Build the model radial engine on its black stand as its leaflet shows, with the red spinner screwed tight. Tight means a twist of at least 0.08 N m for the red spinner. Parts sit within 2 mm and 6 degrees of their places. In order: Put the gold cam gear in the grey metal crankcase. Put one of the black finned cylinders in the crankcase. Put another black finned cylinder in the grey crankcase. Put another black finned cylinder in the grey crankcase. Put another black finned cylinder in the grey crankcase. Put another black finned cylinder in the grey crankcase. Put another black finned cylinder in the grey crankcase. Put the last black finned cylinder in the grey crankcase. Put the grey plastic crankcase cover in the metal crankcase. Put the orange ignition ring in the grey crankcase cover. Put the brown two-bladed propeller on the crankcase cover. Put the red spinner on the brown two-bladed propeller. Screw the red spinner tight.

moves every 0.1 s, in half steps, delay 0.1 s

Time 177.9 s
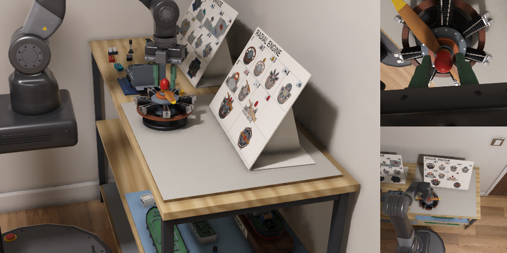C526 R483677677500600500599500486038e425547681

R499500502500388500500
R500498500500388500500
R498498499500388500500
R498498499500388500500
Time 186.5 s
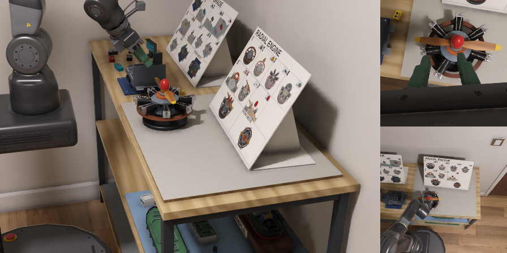C526 R470659678550582526548499412041e380540673

hold
hold
hold
hold
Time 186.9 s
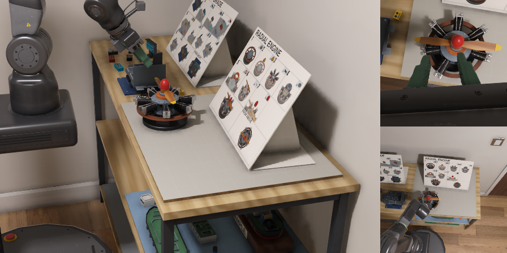C526 R470659678550582526548499412041e380540673

done
